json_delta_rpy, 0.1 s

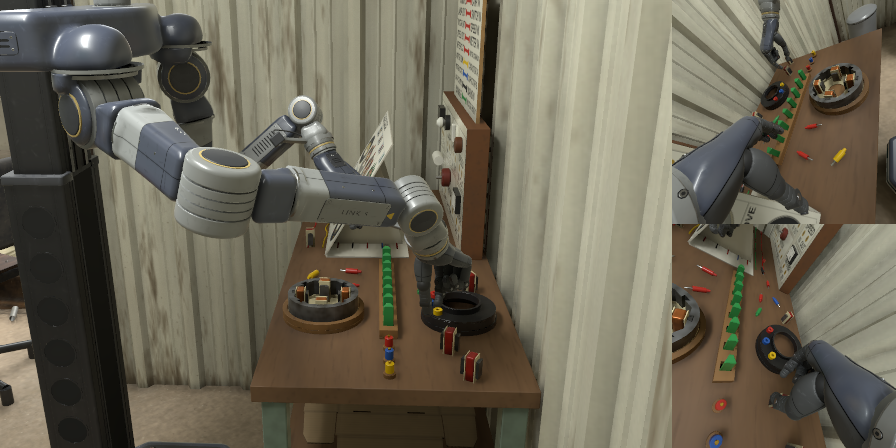R 582 -144 81, 0 0 -100, 49 87 0, 14, tips 15 26 124, 15 67 125, 6 44 74, -10 40 66, -22 38 59. L 397 185 121, 0 0 -100, -71 71 -1, 96, tips 15 12 123, 21 -106 124, 4 -106 125, -13 -107 122, -28 -104 102. Base. Camera 489 -1177 583, -6 94 -33, 100 6 -1

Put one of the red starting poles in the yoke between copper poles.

{"right": {"position": {"x": 6.0, "y": -4.8, "z": -2.6}, "rotation": {"roll": 0.5, "pitch": 0.2, "yaw": 2.2}}}
